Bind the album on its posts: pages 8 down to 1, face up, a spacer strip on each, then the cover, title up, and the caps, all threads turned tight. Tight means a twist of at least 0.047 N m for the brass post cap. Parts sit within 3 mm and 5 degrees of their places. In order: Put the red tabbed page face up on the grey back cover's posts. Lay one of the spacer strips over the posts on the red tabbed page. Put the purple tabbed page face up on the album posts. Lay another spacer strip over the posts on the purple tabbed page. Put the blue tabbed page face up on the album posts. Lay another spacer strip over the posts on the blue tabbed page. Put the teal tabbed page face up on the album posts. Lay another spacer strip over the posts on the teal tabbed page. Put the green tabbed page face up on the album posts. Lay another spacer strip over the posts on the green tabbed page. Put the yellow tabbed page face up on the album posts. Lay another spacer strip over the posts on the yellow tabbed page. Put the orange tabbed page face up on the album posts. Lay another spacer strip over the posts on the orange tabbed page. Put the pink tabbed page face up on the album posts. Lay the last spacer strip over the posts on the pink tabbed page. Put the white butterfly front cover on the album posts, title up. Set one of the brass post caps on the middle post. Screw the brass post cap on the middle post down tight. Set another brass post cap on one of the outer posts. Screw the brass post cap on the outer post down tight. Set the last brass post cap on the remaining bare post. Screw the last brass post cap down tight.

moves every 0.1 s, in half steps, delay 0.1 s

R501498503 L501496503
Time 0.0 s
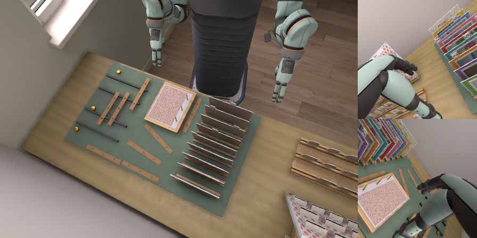C567 R465699403500600500481500402081t513490603i518589604m503590605e482711470 L567687355500600500519500598081t513510603i518411604m503410605e588696425

Rt500506501i500494501m500494500 L505500508
Rt500511501i500489501m500488500 L510506514e519508507
Rt500511501i500488501m500488500 L523514524e541516517
R501496503t500512500i500489500m500488500 L536524537e563524528
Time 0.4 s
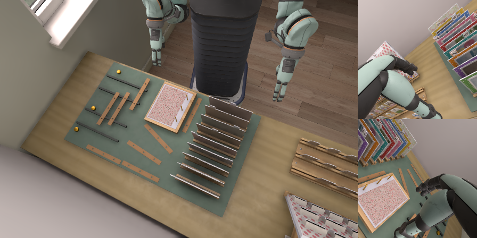C567 R465699403500600500481500402071t513497605i518580606m503581605e482711470 L569688357500600500519500598081t513510603i518411604m503410605e589697426

Rt500511500i500489500m500488500 L550536553e570534547
Rt500512500i500489500m500488500 L562544563e563542566
Rt500512500i500489500m500488500 L568548569
Rt500511500i500488500m500488500 L569550570
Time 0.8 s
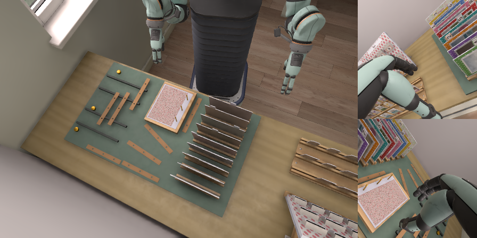C567 R465699403500600500481500402044t513511605i518567606m503567605e482711470 L580697368500600500519500598081t513510603i518411604m503410605e603704436

Rt500510500i500494500m500495500 L568552572
Rt500503500i500495500m500495500 L568552572
Rt500503500 L568552572
Rt500503499i500495499m500497499 L568552569
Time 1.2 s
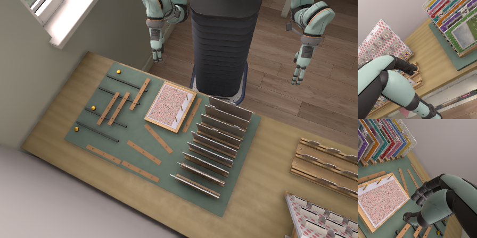C567 R465699403500600500481500402026t513520605i518558606m503558605e482711470 L595709384500600500519500598081t513510603i518411604m503410605e615711457

Rt501510498i500493498m500496499 L568552569e524504608
Rt500501500i500501500m500499500 L568550569e514498608
Ri500503501m500501501 L559546563e510492596
L551538554e506490580
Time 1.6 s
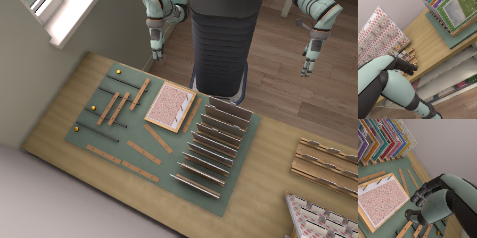C567 R466699403500600500481500402017t513525604i518554605m503555605e482711470 L610721399500600500519500598081t513510603i518411604m503410605e621712482

Ri500501500m500501500 L538526541
L523516527
L510508514
hold
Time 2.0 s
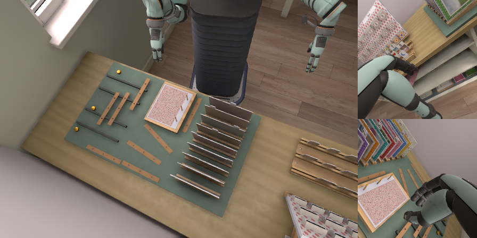C567 R465699404500600500481500402021t513522605i518556605m503556605e482711470 L618727406500600500519500598081t513510603i518411604m503410605e622710495

hold
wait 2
L499496502
R498494503 L499494502
hold
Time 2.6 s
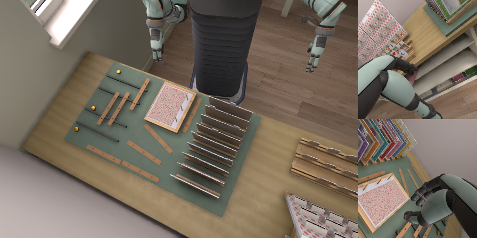C567 R465699404500600500481500402022t513522605i518556605m503556605e482711470 L618727407500600500519500598081t513510603i518411604m503410605e622710496

hold
hold
R499496502 L498500503
Re510506488 L498506503e499510502
Re517510480 L499512502e501518498
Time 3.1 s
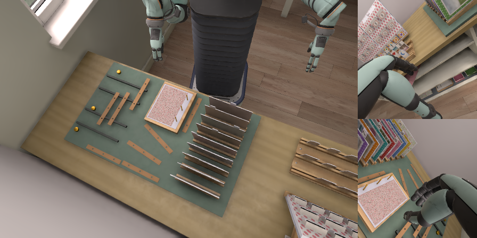C567 R465698404500600500481500402022t513522605i518556605m503556605e482710470 L618727407500600500519500598081t513510603i518411604m503410605e622710496

R499500502e517510480 L500512500e501518498
Re512504489 Le501508498
hold
hold
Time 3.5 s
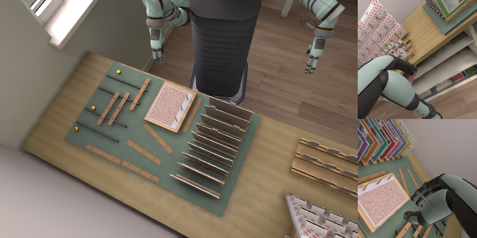C567 R465698403500600500481500402022t513522605i518556605m503556605e485712466 L618730406500600500519500598081t513510603i518411604m503410605e622713496

hold
hold
hold
Re485504502
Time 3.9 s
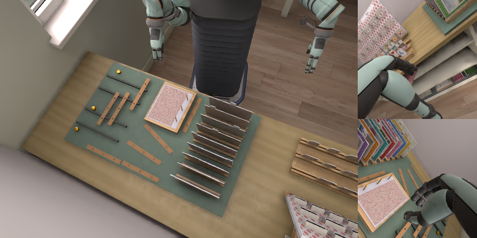C567 R465698404500600500481500402022t513522605i518556605m503556605e485712466 L618729407500600500519500598081t513510603i518411604m503410605e622713496

Re466506505
Re468504506
hold
hold
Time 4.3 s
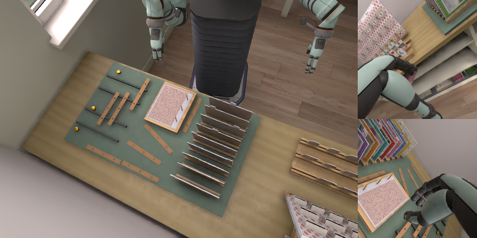C567 R465698404500600501481500402022t513522605i518556605m503556605e480713467 L618729407500600500519500598081t513510603i518411604m503410605e622713496

L499498502
hold
hold
B501501500
B508504498
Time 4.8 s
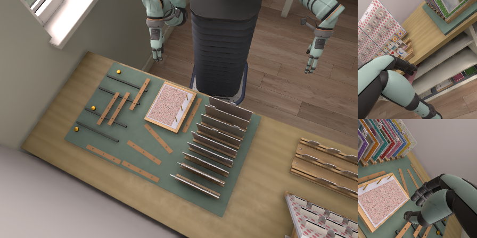C567 R465698404500600500481500402022t513522605i518556605m503556605e480713467 L618730407500600500519500598081t513510603i518411604m503410605e622713496

B519510496
B530517494
B539523492
B546527490
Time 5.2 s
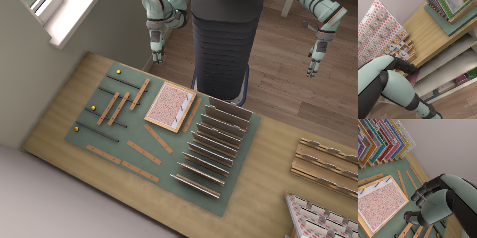C567 R466698398500600500480500402022t513522605i518556605m503556605e482713460 L619728399500600499520501598081t513510603i518411604m503410605e624713487

B551529489
B554530489
B553530489
B550528489
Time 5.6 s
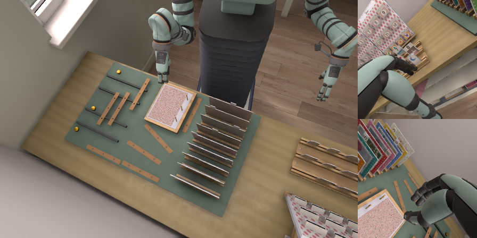C567 R472698374500600500477500403022t513522605i518556605m503556605e489713438 L625730371500600500523500597081t513510603i518411604m503410605e632713460

B545525491
B537520493
B526515494
R495494511 B515509496
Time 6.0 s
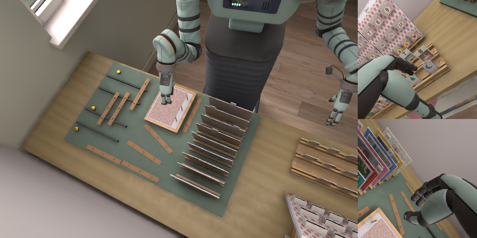C567 R476699354500600501474501403022t513522605i518557605m503556605e495713417 L628730346500600501526499597081t513510603i518411604m503410605e638713436

hold
hold
hold
hold
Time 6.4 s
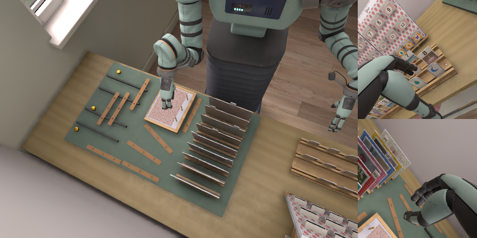C567 R476698352500600500473500404022t513522605i518557605m503556605e496713413 L628729343500600500527500596081t513510603i518411604m503410605e639713432

hold
hold
hold
hold
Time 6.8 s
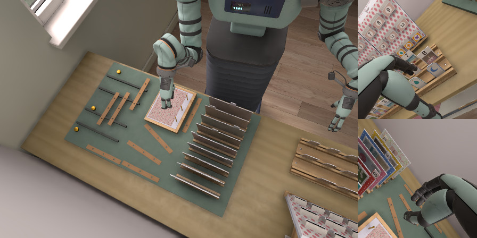C567 R476698351500600501473500404022t513522605i518557605m503556605e496713413 L628730342500600500527500596081t513510603i518411604m503410605e639713431

hold
hold
R496496500498500503500
R488492497498498511500
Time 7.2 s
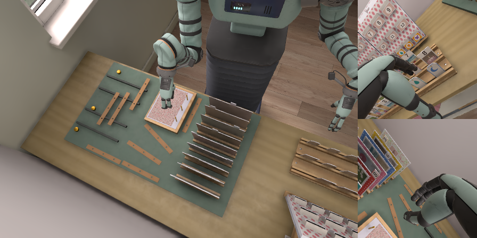C567 R476698351500600500473500404022t513522605i518557605m503556605e496713413 L628729342500600500527500596081t513510603i518411604m503410605e639713431

R480488494495494518500e465502506
R472484492492492528500e449502513
R466478490490490539500e431500520
R463474488489486547500e416494525
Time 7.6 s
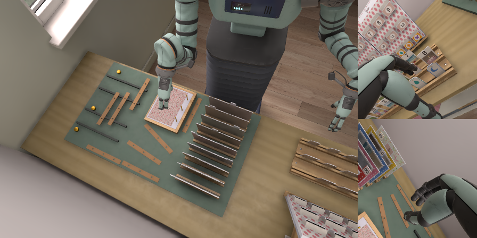C567 R472696349486599497477493403022t513522605i518557605m503556605e488713415 L628730342500600500527500596081t513510603i518411604m503410605e639713431

R460472484488480556500e403488534
R459470483488474564500e392478540
R461468483489468574500e386466546
R467468484492462585500e384452552
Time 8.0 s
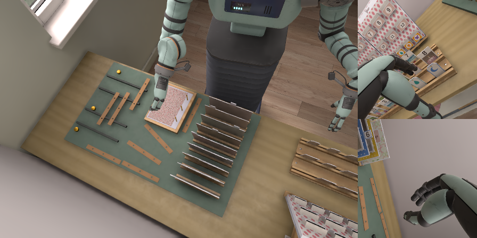C567 R462690345448584484498480402022t513522605i518557605m503557605e467710421 L628729342500600500527500596081t513510603i518411604m503410605e639713431

R479472489497456591500e385436558
R490480494501450595500e388420562
R500492500505446600500e396406564
R510508511513440603500e407394564
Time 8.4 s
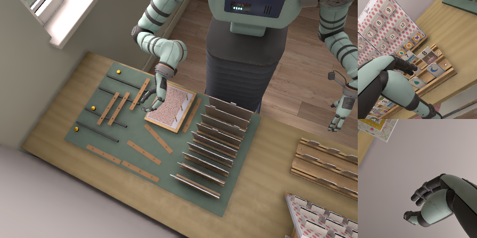C567 R456683341416534458541491409022t513522605i518557605m503557605e442697433 L628729342500600500527500596081t513510603i518411604m503410605e639713431

R517524525520438600500e422382564
R518542540525436596500e437374559
R515556555531436590500e451372554
R511566569533438582500
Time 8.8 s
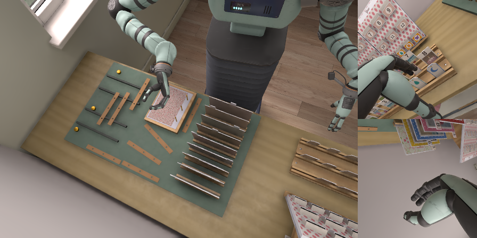C567 R460687345439482423565545438022t513522605i518557605m503557605e425673447 L628729342500600500527500596081t513510603i518411604m503410605e639713431

R504566580534440573500
R497564588534446562500
R490556591533452552500
R488546587531460541500
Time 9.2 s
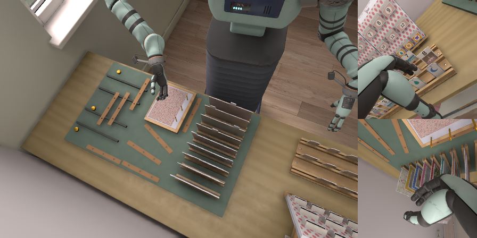C567 R462702361491484402545588481022t513522605i518557605m503557605e420648456 L628729342500600500527500596081t513510603i518411604m503410605e639713431

R486534574527468531500
R488524556521476523500
R494512536513484513500
R497504517506494506500
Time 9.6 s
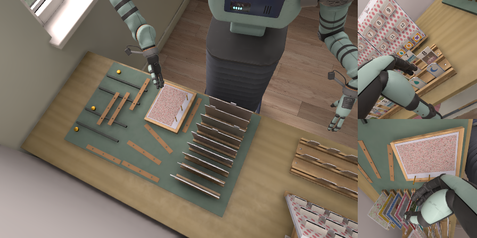C567 R460711378518505402522597509022t513522605i518557605m503557605e422633460 L628729343500600500527500596081t513510603i518411604m503410605e639713431

hold
hold
hold
hold
hold
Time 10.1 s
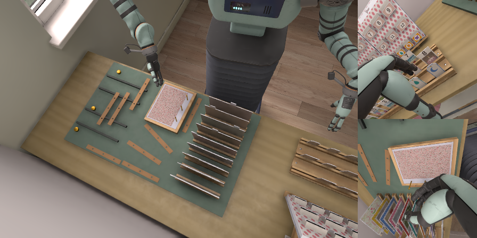C567 R460712380521508402519598512022t513522605i518557605m503557605e422631461 L628729342500600500527500596081t513510603i518411604m503410605e639713431

R503496499
R504496498
hold
hold
hold
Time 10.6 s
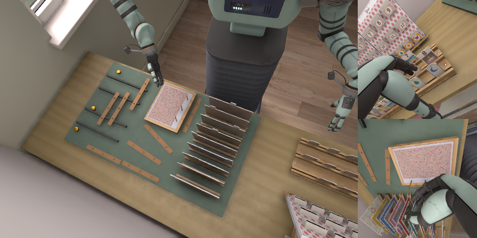C567 R460712380520508402519598512022t513522605i518557605m503557605e422631460 L628729342500600500527500596081t513510603i518411604m503410605e639713431

R504496498499496502500
R516486493495478511500
R536470485487450525500
R551458483478420543500
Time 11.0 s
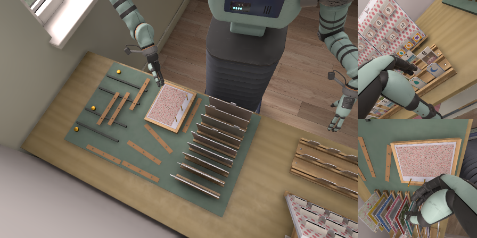C567 R463710379532507405511599511022t513522605i518557605m503557605e422631460 L628729343500600500527500596081t513510603i518411604m503410605e639713431

R553456491472396563500
R540464504471384576500
R516476512473386584500
R489486517477398582500
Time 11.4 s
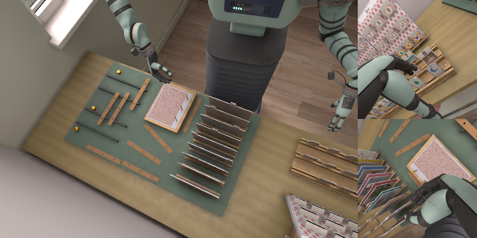C567 R474703380585523453464591480022t513522605i518557605m503557605e423626459 L628729342500600500527500596081t513510603i518411604m503410605e639713431

R472492515483418572500
R468492510490444553500
R479494503495472530500
hold
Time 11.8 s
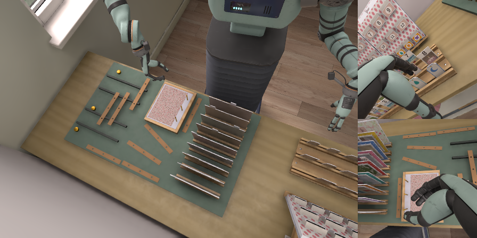C567 R468702384579561495446565446022t513522605i518557605m503557605e424622458 L628729342500600500527500596081t513510603i518411604m503410605e639713431

R500498500
hold
R502496501500500500500
R503496499500498500500
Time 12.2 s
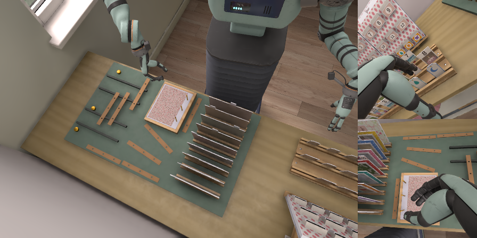C567 R467703384578562495446564445022t513522605i518557605m503557605e424622458 L628729342500600500527500596081t513510603i518411604m503410605e639713431

R506490494495488504500
R512480484487472513500
R518466471477454526500
R521456463470440533500e494506480
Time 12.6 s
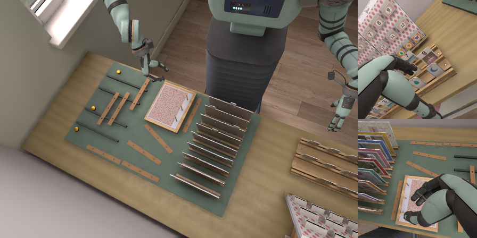C567 R469700381573568503451556433022t513522605i518557605m503557605e423623458 L628729343500600500527500596081t513510603i518411604m503410605e639713431

R522452462467434538500e494502475
R520452465469438537500e497504472
R515460472477450533500e496500476
R508474484484470521500
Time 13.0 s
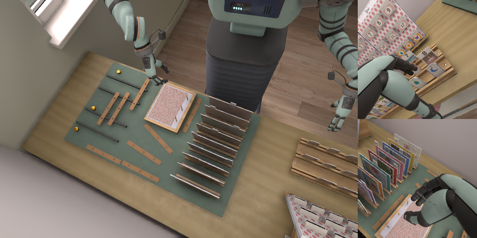C567 R472691374547587514478527406022t513522605i518557605m503557605e422624452 L628729342500600500527500596081t513510603i518411604m503410605e639713431

R504486493492488509500
hold
hold
hold
hold
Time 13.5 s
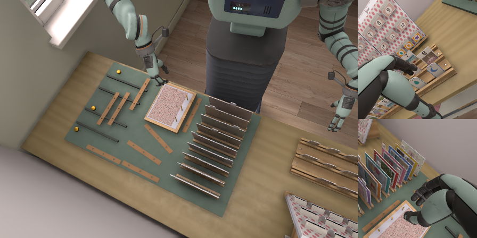C567 R472689372540591513486520403022t513522605i518557605m503557605e422624450 L628729342500600500527500596081t513510603i518411604m503410605e639713431

hold
R501494498
R499484490501498503500
R498466477500496507500
R500448467498494511500e499490476
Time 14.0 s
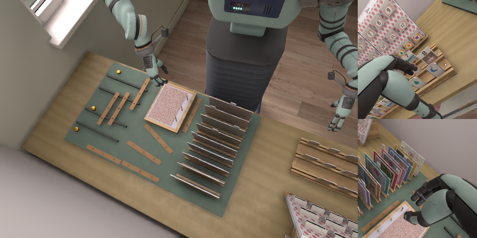C567 R472687370538591514486520403022t513522605i518557605m503557605e422624450 L628729342500600500527500596081t513510603i518411604m503410605e639713431

R503430462499492513500e501484465
R508412460499492513500e504478460
R514398466500490514500e507474455
R520388475501488517500e511464457
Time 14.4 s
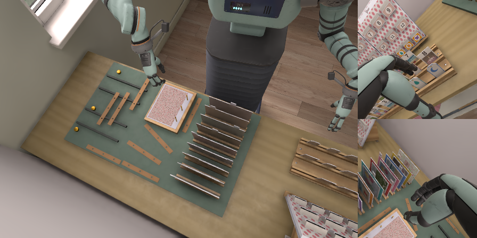C567 R472671362529595515490518402022t513522605i518557605m503557605e422621442 L628729342500600500527500596081t513510603i518411604m503410605e639713431

R527382487501486517500e517454459
R533384500500486514500e519454467
R534394510501488513500e522454473
R530410516502490511500e522456481
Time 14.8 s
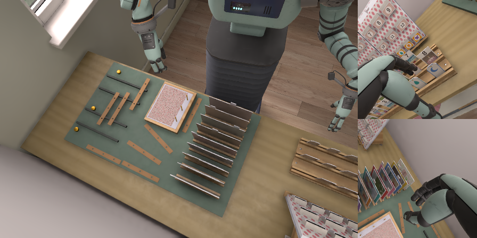C567 R478646360515597518498518402022t513522605i518557605m503557605e425612434 L628729342500600500527500596081t513510603i518411604m503410605e639713431

R524430518502492508500e516466489
R518454513e511478493
R507480507501498503500e506488499
R501494503e504494498
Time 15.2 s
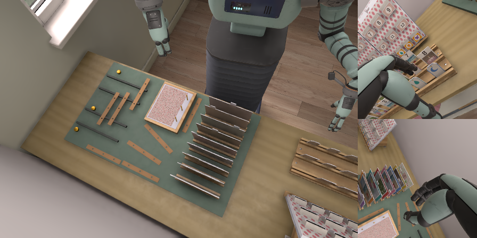C567 R482633363509598519501519402022t513522605i518557605m503557605e429605431 L628729342500600500527500596081t513510603i518411604m503410605e639713431

hold
hold
hold
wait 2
R501498506
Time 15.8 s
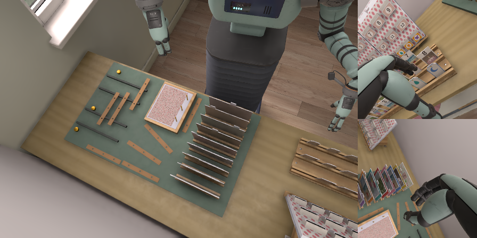C567 R482633363509598520502520402022t513522605i518557605m503557605e430604431 L628729342500600500527500596081t513510603i518411604m503410605e639713431

hold
hold
hold
B495500500
B482501501
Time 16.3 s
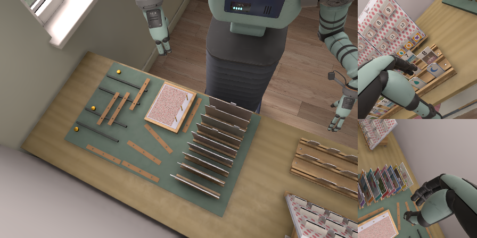C567 R482633363509598520502520402022t513522605i518557605m503557605e429604431 L628729342500600500527500596081t513510603i518411604m503410605e639713431

R502494508 B468501502
B460501502
B462501502
B473501501
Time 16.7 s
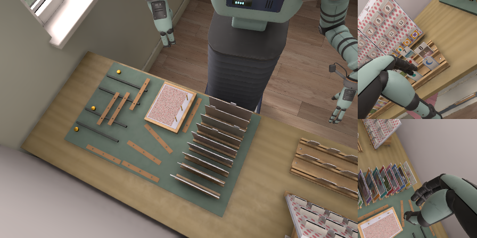C567 R486633373509598520502520402022t513522605i518557605m503557605e433604443 L632729353500600500526500597081t513510603i518411604m503410605e643713444

hold
hold
hold
hold
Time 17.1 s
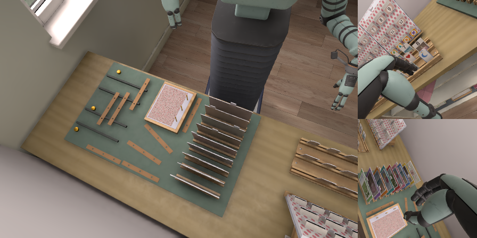C567 R489633382508598519502519402022t513522605i518557605m503557605e435604448 L635729362500600500526500597081t513510603i518411604m503410605e645714449

hold
hold
hold
hold
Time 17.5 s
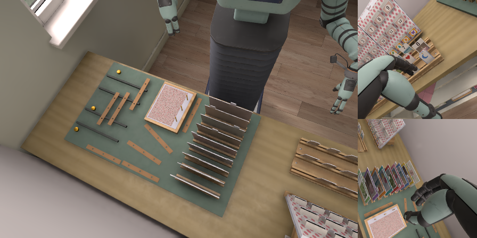C567 R488633380509598520502519402022t513522605i518557605m503557605e435604448 L634729361500600500526500597081t513510603i518411604m503410605e644713450

hold
hold
R499500497 L499500497
R501504503e498514496 L501504503e521498504
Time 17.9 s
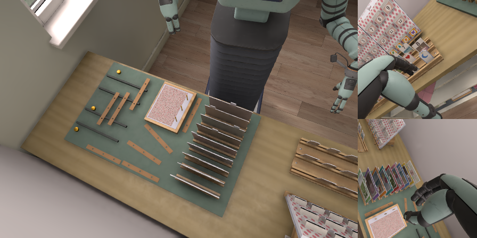C567 R488633380509598520502520402022t513522605i518557605m503557605e435604448 L634730360500600500526500597081t513510603i518411604m503410605e644713449

R501516506e495530490 L501516506e541498507
R502528504e494544487 L502528504e546506505
R500538500e492552486 L502538501e543514503
R499546497e491558487 L500546500e537518505
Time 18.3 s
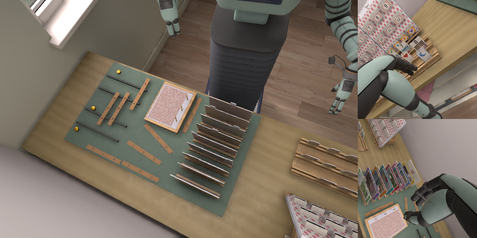C567 R488638380509598520502520402022t513522605i518557605m503557605e434610446 L634734361500600500526500597081t513510603i518411604m503410605e651714450

R499550497e491558487 L500550500500500500500e531518503
R500544500e493552489 L499544502e526520500
R501538503501500498500e493550489 L501538503e523522498
R501536503e494550487 L501536503500500500500e521522497
